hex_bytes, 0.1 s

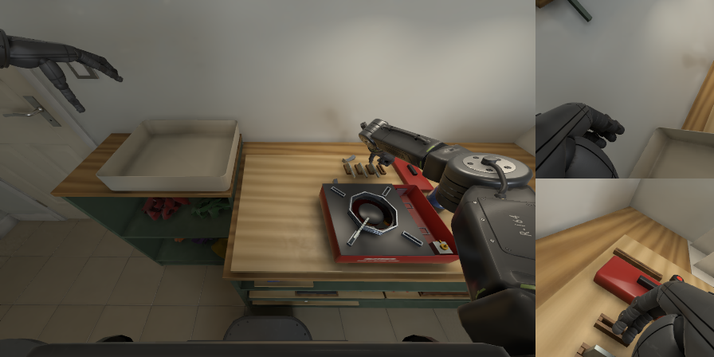R 437 490 535, 2 97 24, 100 -1 -1, 21, tips 12 22 104, 20 56 105, 5 56 105, -9 34 56, -18 33 50. L -358 159 390, 16 95 26, -50 31 -81, 81, tips 13 11 103, 17 -89 104, 3 -90 105, -11 -90 102, -23 -87 86. Base. Head 0 48. Camera 566, 0 74 67, 100 0 0

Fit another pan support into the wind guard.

7ED800862800800800BCC800800800800800800800800800800800800800800800800800800800800800000800800800800800800800800800800800800800800800800800800800800
